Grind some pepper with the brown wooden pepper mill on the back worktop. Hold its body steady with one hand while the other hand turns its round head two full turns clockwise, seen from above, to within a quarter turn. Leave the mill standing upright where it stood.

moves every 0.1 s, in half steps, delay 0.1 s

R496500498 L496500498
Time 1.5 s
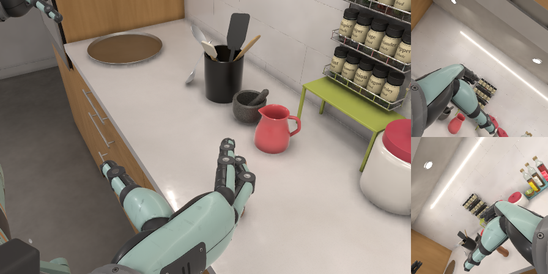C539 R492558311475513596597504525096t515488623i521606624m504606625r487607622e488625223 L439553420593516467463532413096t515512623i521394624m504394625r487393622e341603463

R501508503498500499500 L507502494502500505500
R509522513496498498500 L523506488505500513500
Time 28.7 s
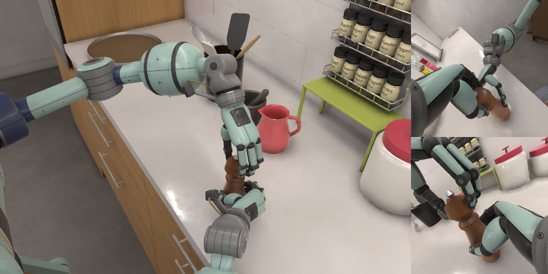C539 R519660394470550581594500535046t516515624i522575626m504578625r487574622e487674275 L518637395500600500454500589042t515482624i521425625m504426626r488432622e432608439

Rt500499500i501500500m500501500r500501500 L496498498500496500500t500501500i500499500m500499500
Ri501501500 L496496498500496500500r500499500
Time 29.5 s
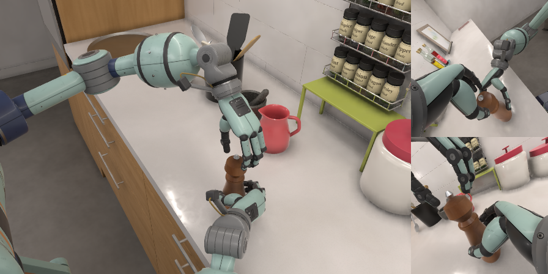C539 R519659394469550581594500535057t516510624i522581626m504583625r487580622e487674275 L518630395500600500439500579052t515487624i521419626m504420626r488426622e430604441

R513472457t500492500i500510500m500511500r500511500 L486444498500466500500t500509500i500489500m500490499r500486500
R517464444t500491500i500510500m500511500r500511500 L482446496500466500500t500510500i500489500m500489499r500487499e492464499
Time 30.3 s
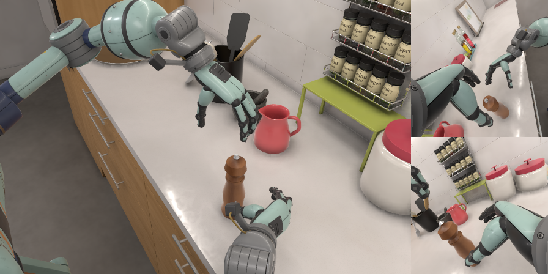C539 R527643372470550581594500535091t515494625i521599626m504600626r487600622e492663257 L509610394500600500409500541082t515502624i521404626m504405625r487405621e420587445

R505480480 L486492498500492500500
hold
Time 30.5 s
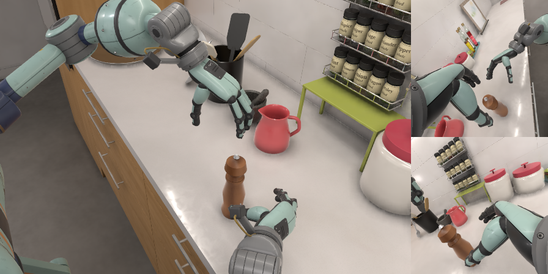C539 R528640369470550581594500535090t515494625i521599626m504599626r487600622e492661255 L507609394500600500407500537082t515502624i521405626m504405625r487405621e418585446

hold
hold
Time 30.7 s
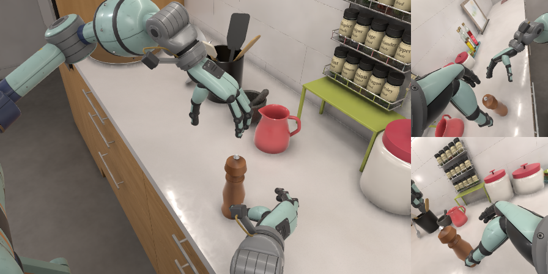C539 R529640369470550581594500535090t515494625i521599626m504599626r487600622e492661254 L507608394500600500407500536082t515502624i521405626m504405625r487405621e418585446

hold
hold
hold
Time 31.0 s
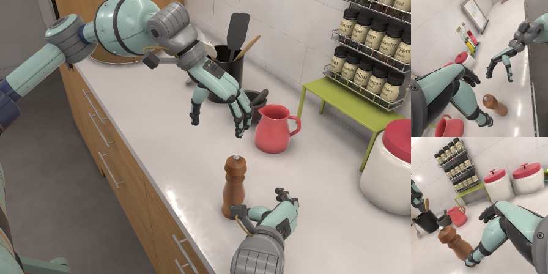C539 R529640369470550581594500535090t515494625i521599626m504599626r487600622e492661254 L507608394500600500407500536082t515502624i521405626m504405625r487405621e418585446

L496496498
hold
L497498497
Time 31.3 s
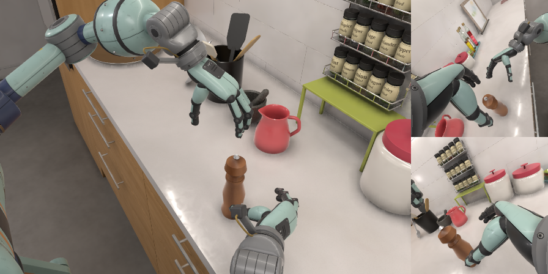C539 R529640369470550581594500535090t515494625i521599626m504599626r487600622e492661254 L507608394500600500407500536082t515502624i521405626m504405625r487405621e418585446

hold
hold
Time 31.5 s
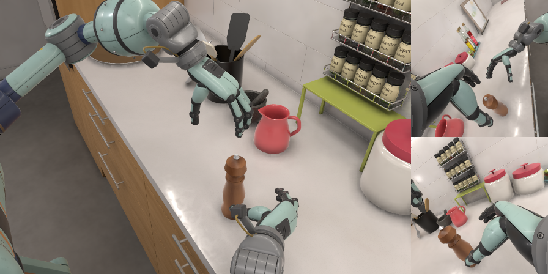C539 R529640369470550581594500535090t515494625i521599626m504599626r487600622e492661254 L507608394500600500407500536082t515502624i521405626m504405625r487405621e418585446

L496498498
hold
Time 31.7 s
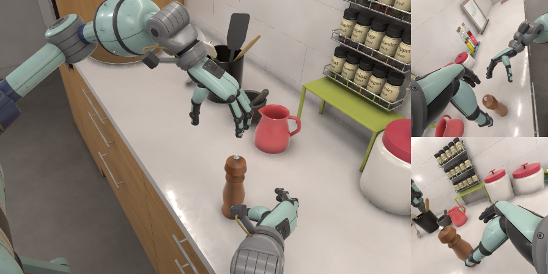C539 R529640369470550581594500535090t515494625i521599626m504599626r487600622e492661254 L507608394500600500407500536082t515502624i521405626m504405625r487405621e418585446

hold
hold
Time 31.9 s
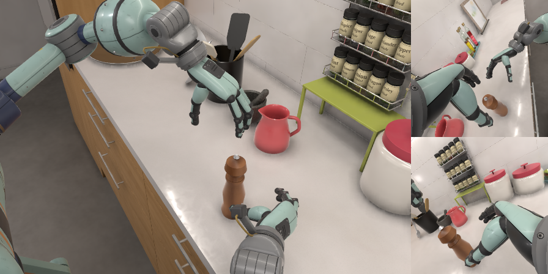C539 R529640369470550581594500535090t515494625i521599626m504599626r487600622e492661254 L507608394500600500407500536082t515502624i521405626m504405625r487405621e418585446

hold
hold
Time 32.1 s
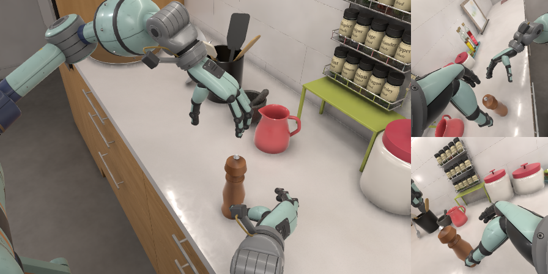C539 R529640369470550581594500535090t515494625i521599626m504599626r487600622e492661254 L507608394500600500407500536082t515502624i521405626m504405625r487405621e418585446

hold
hold
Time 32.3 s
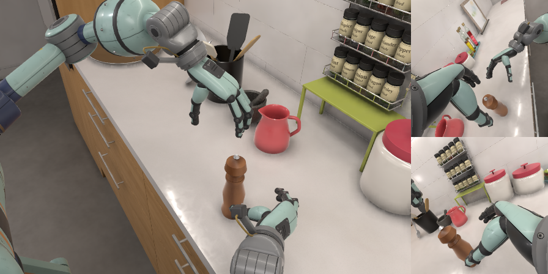C539 R529640369470550581594500535090t515494625i521599626m504599626r487600622e492661254 L507608394500600500407500536082t515502624i521405626m504405625r487405621e418585446

done
